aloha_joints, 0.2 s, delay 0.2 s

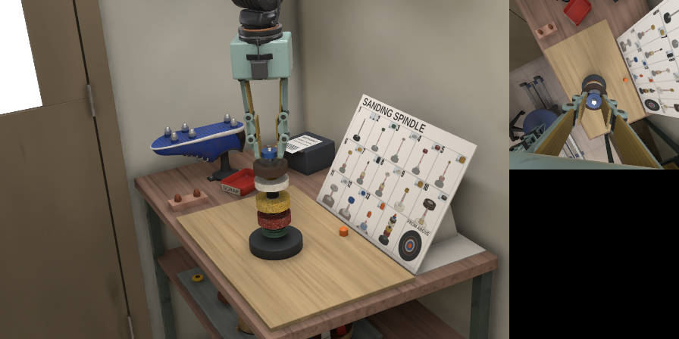R joints -19 45 90 0 45 142, 837 282 264, 0 0 -100, 84 -55 0, 36. Torso joints 230. Camera 225 -1036 858, 36 84 -41, 90 -43 -8
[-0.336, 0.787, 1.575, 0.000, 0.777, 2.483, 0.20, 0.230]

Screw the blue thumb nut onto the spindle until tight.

[-0.337, 0.787, 1.575, -0.001, 0.778, 2.864, 0.28, 0.230]
